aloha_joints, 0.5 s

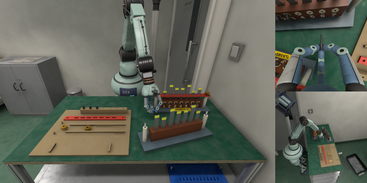R joints -16 25 119 18 12 106, 478 160 77, 30 18 -94, -26 -93 -26, 7, tips 0 -13 146, 12 7 146, -6 4 143. Torso joints 313. Base. Camera 1039 66 493, -88 1 -47, 1 100 0
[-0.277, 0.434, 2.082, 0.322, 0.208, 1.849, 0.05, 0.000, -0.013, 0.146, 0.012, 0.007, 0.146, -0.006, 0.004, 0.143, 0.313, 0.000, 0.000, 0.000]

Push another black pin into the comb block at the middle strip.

[-0.487, 0.525, 2.144, 0.634, -0.281, 1.639, 0.00, 0.000, -0.009, 0.145, 0.008, 0.002, 0.143, -0.006, 0.004, 0.143, 0.313, 0.000, 0.000, 0.000]
